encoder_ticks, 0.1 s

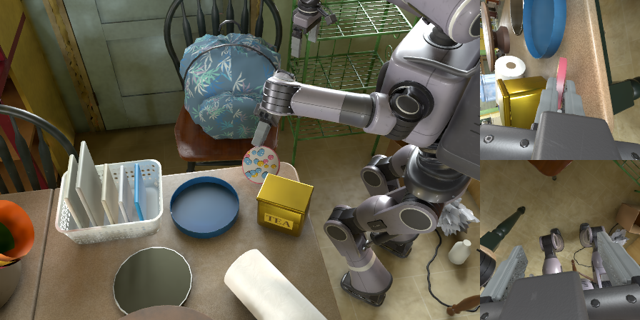R joints 102 0 -80 70 -82 103 -108, 448 27 991, 0 0 -100, 0 -100 0, 94. L joints 102 33 -127 103 80 -114 76, 398 357 846, -14 83 -54, 8 -53 -84, 11. Torso joints 286. Camera -113 1125 1823, 40 -53 -75, -80 -60 -1
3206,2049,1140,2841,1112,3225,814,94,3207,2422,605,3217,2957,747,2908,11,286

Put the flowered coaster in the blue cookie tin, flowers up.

3206,2049,1140,2841,1112,3225,814,94,3223,2442,600,3220,2947,746,2885,0,286
